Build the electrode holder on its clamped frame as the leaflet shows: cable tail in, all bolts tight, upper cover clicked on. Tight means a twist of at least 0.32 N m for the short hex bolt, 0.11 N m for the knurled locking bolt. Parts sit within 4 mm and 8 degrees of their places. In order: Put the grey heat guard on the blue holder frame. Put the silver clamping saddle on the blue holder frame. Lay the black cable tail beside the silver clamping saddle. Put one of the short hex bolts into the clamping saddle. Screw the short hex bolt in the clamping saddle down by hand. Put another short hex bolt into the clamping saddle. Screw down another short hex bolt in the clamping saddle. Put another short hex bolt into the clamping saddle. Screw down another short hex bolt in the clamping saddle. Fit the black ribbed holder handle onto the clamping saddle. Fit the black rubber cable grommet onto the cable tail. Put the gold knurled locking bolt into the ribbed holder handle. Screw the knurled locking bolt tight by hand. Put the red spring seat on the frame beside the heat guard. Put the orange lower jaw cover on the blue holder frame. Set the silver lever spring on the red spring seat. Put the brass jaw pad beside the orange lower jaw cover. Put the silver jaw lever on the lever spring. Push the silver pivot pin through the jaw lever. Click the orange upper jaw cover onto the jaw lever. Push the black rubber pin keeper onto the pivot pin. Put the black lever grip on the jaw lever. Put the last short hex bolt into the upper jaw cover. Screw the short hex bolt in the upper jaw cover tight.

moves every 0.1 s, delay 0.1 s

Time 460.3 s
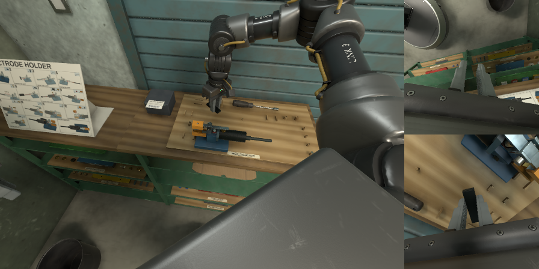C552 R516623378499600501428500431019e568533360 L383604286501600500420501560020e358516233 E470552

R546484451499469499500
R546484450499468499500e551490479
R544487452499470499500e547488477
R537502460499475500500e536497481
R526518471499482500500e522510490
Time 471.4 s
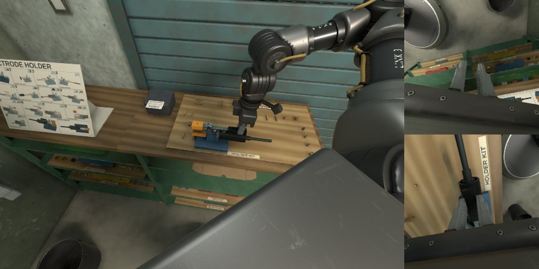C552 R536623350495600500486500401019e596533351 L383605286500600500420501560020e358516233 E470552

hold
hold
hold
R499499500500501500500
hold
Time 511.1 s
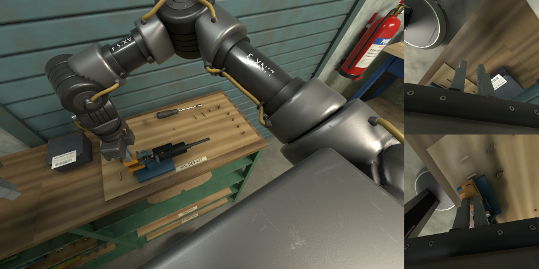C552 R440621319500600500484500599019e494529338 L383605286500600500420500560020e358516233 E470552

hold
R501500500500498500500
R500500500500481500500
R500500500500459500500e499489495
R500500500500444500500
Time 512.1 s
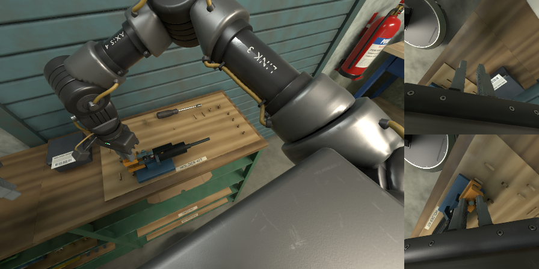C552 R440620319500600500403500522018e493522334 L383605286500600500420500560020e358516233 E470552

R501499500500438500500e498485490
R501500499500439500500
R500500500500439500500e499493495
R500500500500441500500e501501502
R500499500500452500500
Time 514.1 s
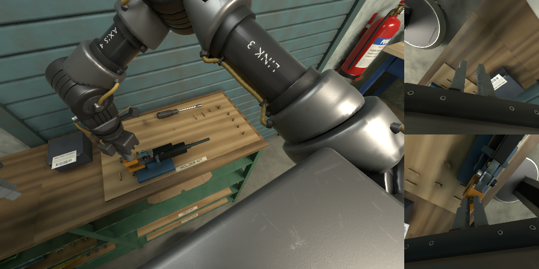C552 R440620319500600500593500464009e491515329 L383605286500600500420500560020e358517234 E470552

R500500500500519500500
R500500500500541500500
R501500500500556500500
R501500500500559500500
R501500500500560500500
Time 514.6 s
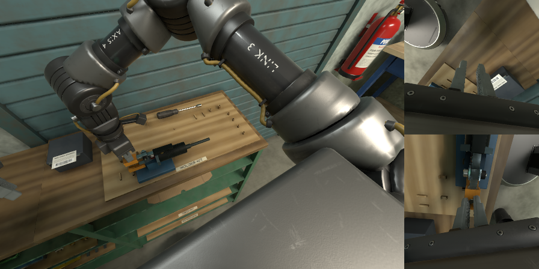C552 R440620319500600500561500420009e492518332 L383605286500600500420500560020e358517233 E470552

R500500500500560500500
R500500500500548500500
R500500500500533500500
R500500499500522500500
R500500499500520500500
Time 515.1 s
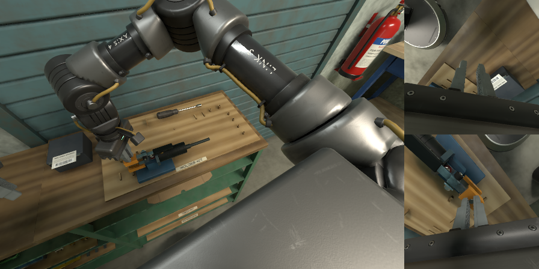C552 R440620319500600500481500402009e494525336 L383605286500600500420500560020e358517233 E470552

R500500500500520500500
R500500500500521500500
R500500500500532500500e501504502
R500500500500546500500
R500500500500557500500
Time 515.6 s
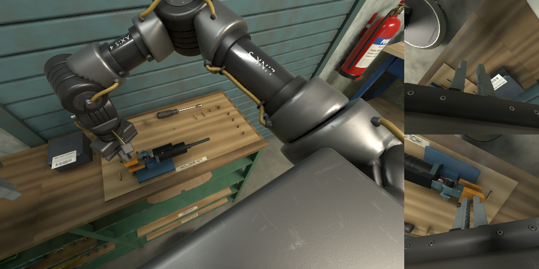C552 R440620319500600500435500424009e494528338 L383605286500600500420500560020e358516233 E470552

R501500500500559500500e499505501
R501500500500560500500e499502500
R500500499500559499500e498496497
R500500499500560499500
R500500499500560500500e499499499
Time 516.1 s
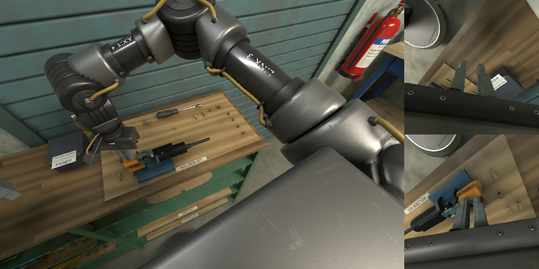C552 R440620319500600500401500515009e494529338 L383605286500600500420500560020e358516233 E470552

R500500500500561500500e501501501
R500500500500560500500e500497499
R500500499500560500500e500500500
R500500499500559500500e500500500
R500500500500560500500e500501500
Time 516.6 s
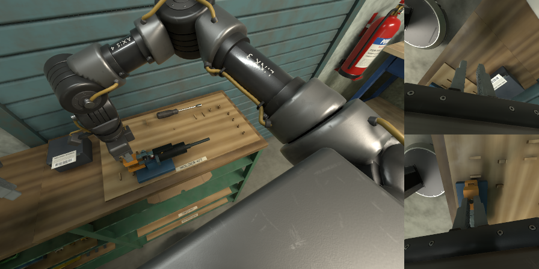C552 R440620319500600500453500588009e494529338 L383605286500600500420500560020e358517233 E470552

R500500500500560500500
R500500500500560500500e500500500
R500500500500559500500
R500500500500542500500
Re500503501
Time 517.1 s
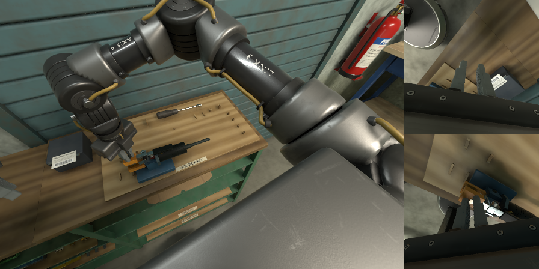C552 R440620319500600501550499587009e494529338 L383605286500600500420500560020e358516233 E470552

R500500500500487500500
hold
hold
hold
hold
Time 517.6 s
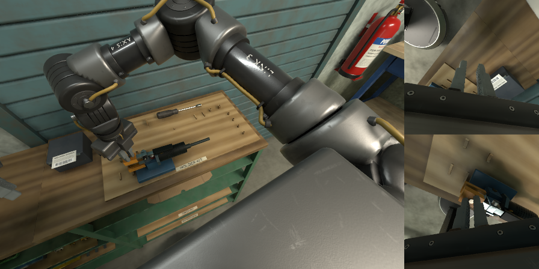C552 R440620319500600501544499590009e494529338 L383605286500600500420500560020e358516234 E470552

R500500500500500500510
hold
hold
hold
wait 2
R501489500
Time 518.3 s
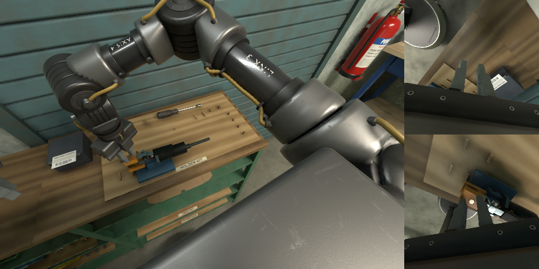C552 R440620319500600501544499590019e494529338 L383605286500600500420500560020e358516233 E470552

R505479502
R521478512
R540486523e539482522
R553491532e551479526
R558492535e557482526
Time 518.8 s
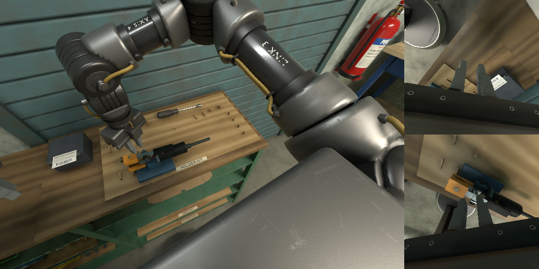C552 R450613325500600501544499590019e502524343 L383605286501600500420501560020e358516234 E470552

R559493534e560489525
R558493533e562493522
R558493534e563495518
R557493535e562495513
R558493535499500500500
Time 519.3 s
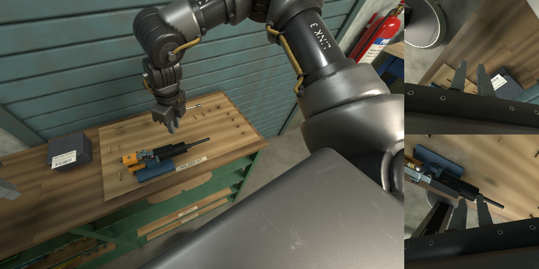C552 R479609342500600501544500590019e532518354 L383605286501600500420501560020e358516233 E470552

R558493534
R555494532
R550494530e551499497
R539495523
R527496516
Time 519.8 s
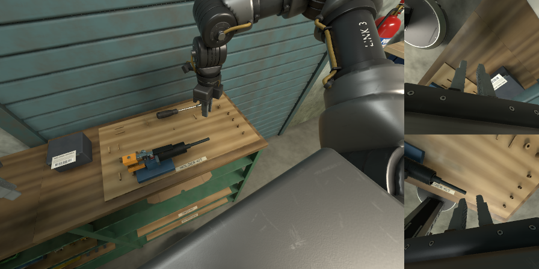C552 R506606358499600499544501590019e562518356 L383605286500600500420500560020e357516233 E470552

R514498508
R504499503
hold
hold
hold
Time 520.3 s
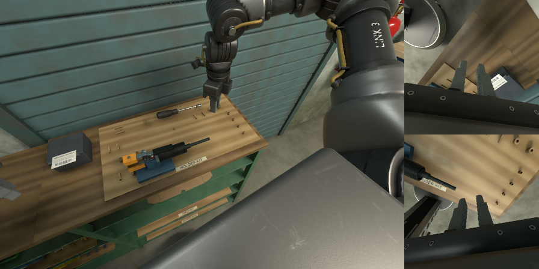C552 R511605361500600500544501590019e570518355 L383605286500600500420500560020e358516233 E470552

B500500499
B500500491
B500500475
R501500500 L501500501 B500500456
R503500501 B500500442
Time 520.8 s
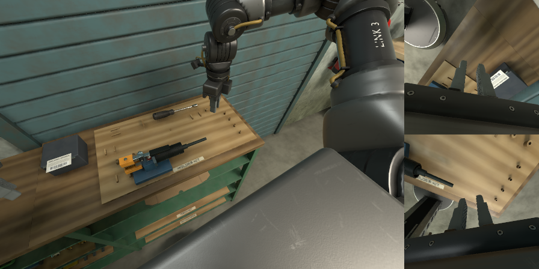C552 R512605361500600500544500590019e570518355 L383605286501600500420501560020e358516234 E470552

R504501501 L503499502 B500500433
B500500431
L500499500 B500500434
B500500443
L499500499 B500500458
